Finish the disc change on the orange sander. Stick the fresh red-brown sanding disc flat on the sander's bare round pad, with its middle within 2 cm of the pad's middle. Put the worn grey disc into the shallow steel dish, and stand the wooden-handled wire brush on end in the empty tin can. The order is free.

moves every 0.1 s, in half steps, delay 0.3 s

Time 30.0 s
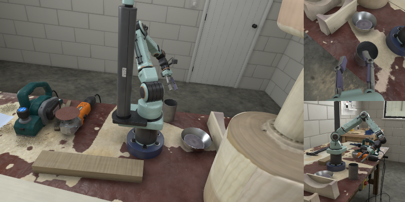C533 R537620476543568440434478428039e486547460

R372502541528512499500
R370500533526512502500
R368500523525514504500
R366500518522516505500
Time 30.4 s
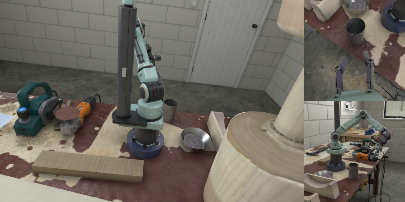C533 R517620486542576450429493429039e483544456

R365500512522518505500
R366502510521516507500
R366502506521518507500
R364504501519518508500
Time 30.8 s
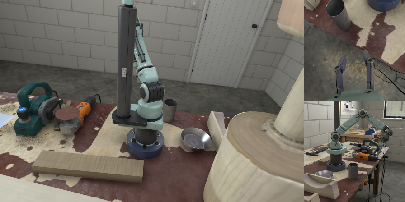C533 R497620490538583458425501434039e481543454

R363504493518520509500
R365506485515520510500
R368508476515520510500
R369510469512522511500
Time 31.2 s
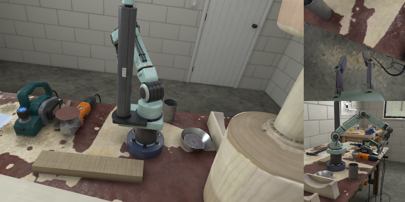C533 R471620492531589467418507443039e478544454

R369512465510522512500
R370514463509524514500
R373520458509522514500
R375526454507524513500
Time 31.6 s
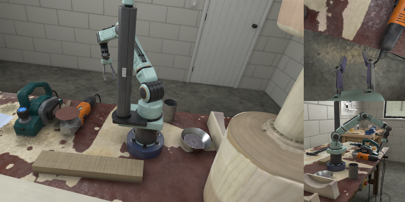C533 R448622488522593472411507454039e473547453

R380536448504524514500
R385544444502524513500
R391552440500522513500
R398556440501522512500
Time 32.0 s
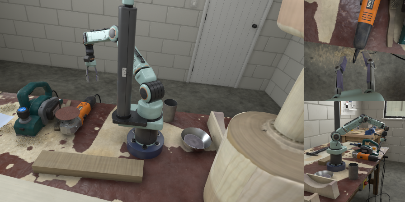C533 R426625481511596474406502467039e466553453

R413550447499520511500
R432540457500516509500
R459524474499510506500
R481512488
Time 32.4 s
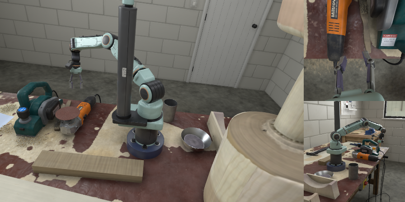C533 R409632473502597474402496479039e459562452

hold
hold
hold
R499526497
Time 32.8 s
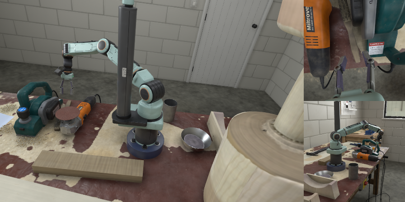C533 R398638466495596474401492488039e455567450

R499552493
R498570490
R498568490
R498558490
R499546493
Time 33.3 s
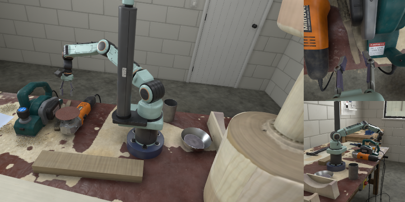C533 R398642465495596474401491488039e455569451

R499538493
R499532497
R499522497
R500512500
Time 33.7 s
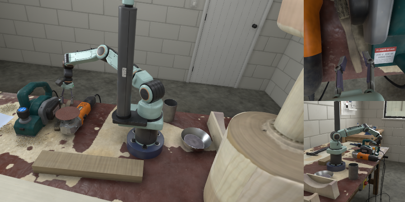C533 R398652464495596474401491488039e454575452

hold
hold
R500500500500500500461
hold
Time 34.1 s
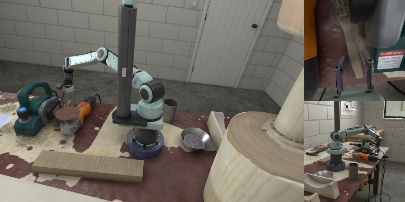C533 R397656463495596474401491488039e453577452

hold
hold
hold
hold
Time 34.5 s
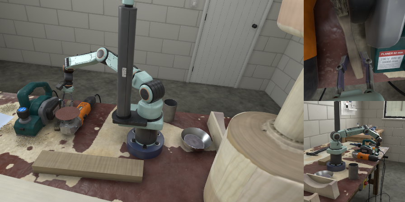C533 R397657463495596474401491488026e453577452

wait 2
R512496507500508500500
R523492512500516500500
R534486518500524500500
R535482519500524500500
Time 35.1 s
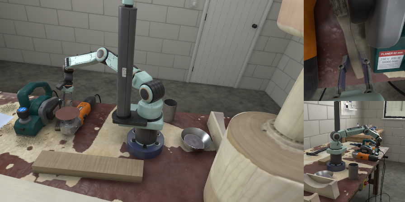C533 R397657463495596474401491488025e453577452

R529470527498520499500
R519456537498512499500
R508436549
R505422555
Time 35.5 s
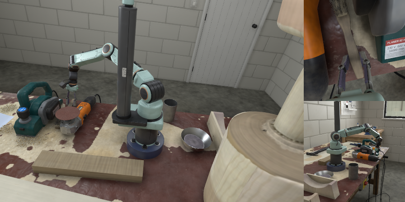C533 R403654466491596475400491500025e459573456

R502402544
R501388528
R500380513
R500388504
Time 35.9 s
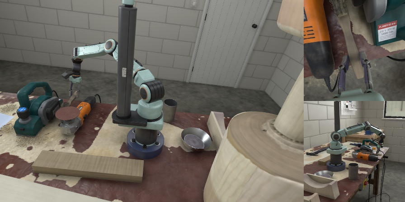C533 R405644474491596475400492504025e461569457

R500424500
R499462497
R500490500
hold
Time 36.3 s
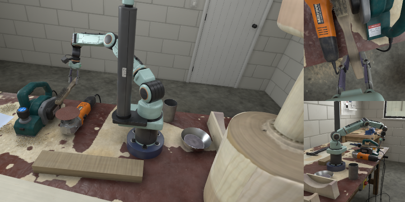C533 R405624477491596475400492504025e461561454

hold
hold
hold
R519466508502506496500
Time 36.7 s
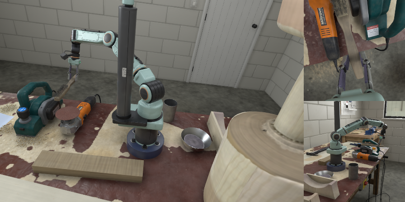C533 R405622477491596475400492504025e461559452

R537430515504510493500
R553396524506516489500e518444475
R561386526507518486500e514444469
R567384527508520484500e512446464
R579390526512522481500e518444462
R595406525514526478500
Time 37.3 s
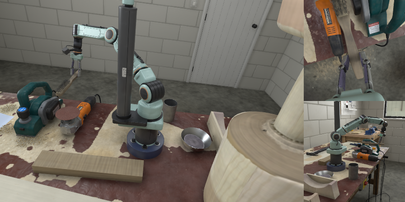C533 R409613479493597477401495508025e464553451

R611424525515530476500
R623444524515534472500
R628460523515536472500
R631472522516536470500
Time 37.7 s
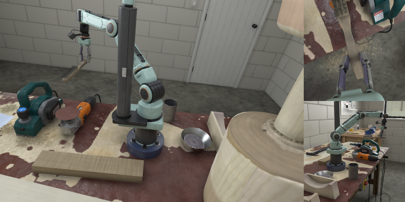C533 R420596483499599483402502519025e467543444

R632478520518536471500
R632480515518536471500
R630482510516536470500
R630486503516536470500
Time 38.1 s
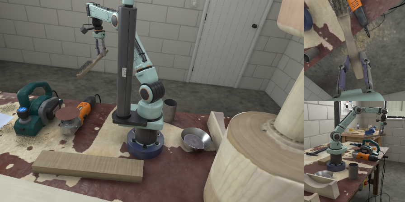C533 R443586487513599492410515541025e473534438

R626490497517536468500
R625494487519536469500
R623496481517536468500
R621498476516536470500
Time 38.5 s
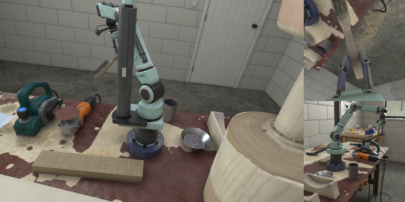C533 R465582490529596497424524561025e476529432

R620498475516536470500
R617500471518536471500
R614500468518534471500
R610500463516534470500
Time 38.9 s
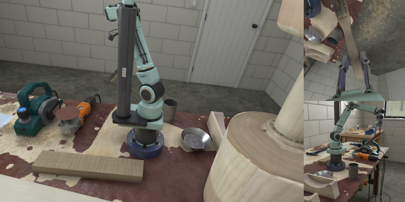C533 R486582487545589499444529578025e479526427

R606498459516536470500
R599498455517536468500
R594498450518536471500
R591500448518536471500
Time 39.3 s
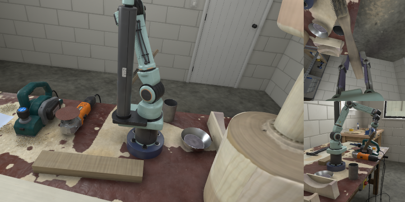C533 R506581482559581497466528590025e484523425

R590500446518536471500
R586500444518536471500
R583498442518534471500
R579498440517536473500
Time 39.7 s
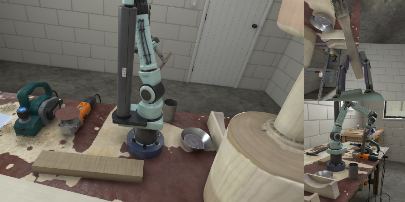C533 R520581475569572492488523597025e488521423

R577498439515536472500
R568498441515534472500
R558498447514530473500
R536500462511520483500
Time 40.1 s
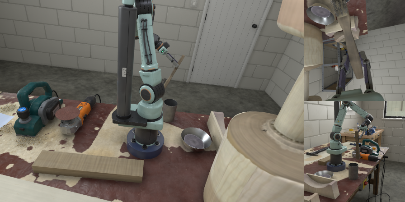C533 R535581465578560484511512599025e491520422

hold
hold
hold
R500498500501496503500
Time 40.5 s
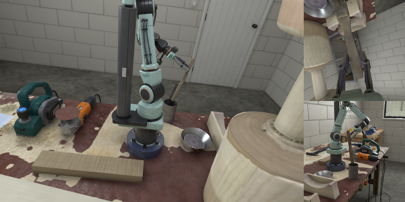C533 R547581456583549473532500595025e493520424

R500502500503492506500
R497520501
R495544502503494504500
R492570503
